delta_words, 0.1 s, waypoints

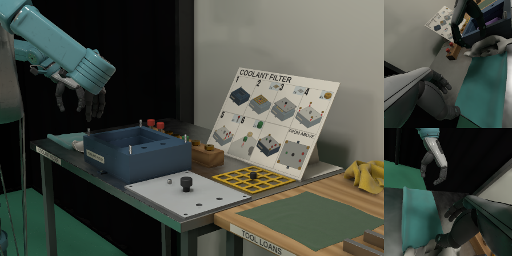R -331 394 1766, -14 99 3, 21 0 98, 44, tips 15 17 124, 21 76 126, 4 76 125. L -440 403 1932, 0 100 -1, -100 0 -5, 43, tips 15 -18 125, 21 -76 125, 4 -76 126. Base. Camera 511, 0 24 97, 100 0 0

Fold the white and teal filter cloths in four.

R right 3 down 14 away 8 tipaway 1 ccw 9 tipright 1 open 1t500499500i500500500m500501500 L right 6 down 13 away 2 cw 10 close 1t500500500i500500500m500500500 B500500500
